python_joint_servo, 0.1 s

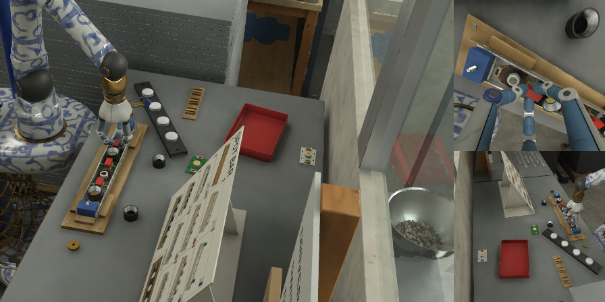R joints 42 -3 16 128 1 55 67, 339 -132 50, 1 0 -100, -6 -100 0, 12, tips 0 -11 145, 13 7 145, -13 7 144. Torso joints 408. Base. Camera 653 -1353 1110, 0 76 -65, 99 8 10
arm.servo_j([0.739, -0.049, 0.286, 2.226, 0.019, 0.955, 1.168])
arm.gripper.move(0.012)
arm.move_thumb(0.000, -0.011, 0.145)
arm.move_index(0.013, 0.007, 0.145)
arm.move_middle(-0.013, 0.007, 0.144)
torso.move(0.408)
base.move(0.000, 0.000, 0.000)

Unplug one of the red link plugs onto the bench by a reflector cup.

arm.servo_j([0.739, -0.054, 0.285, 2.218, 0.021, 0.968, 1.166])
arm.gripper.move(0.000)
arm.move_thumb(0.000, 0.001, 0.138)
arm.move_index(-0.002, -0.002, 0.135)
arm.move_middle(0.000, 0.000, 0.136)
